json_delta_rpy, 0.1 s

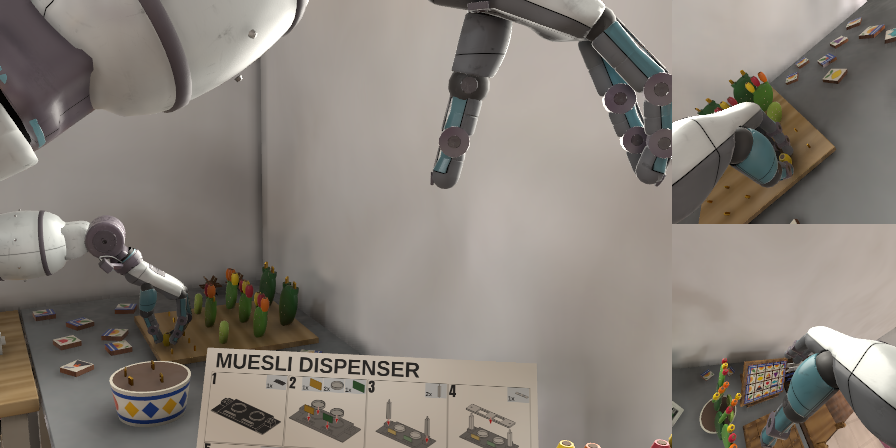R 697 -651 560, 8 -6 -99, 80 -59 10, 119, tips 21 -14 152, 30 130 154, 6 130 155. L 560 488 42, 0 0 -100, -100 9 0, 9, tips 21 -43 153, 34 -74 155, 9 -71 155. Camera 363 -1115 629, 34 92 -21, 94 -35 1

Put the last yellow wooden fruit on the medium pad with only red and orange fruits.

{"left": {"position": {"x": 2.1, "y": 0.8, "z": 10.9}, "rotation": {"roll": 0.0, "pitch": 0.0, "yaw": -0.5}, "grip": 0.00}}
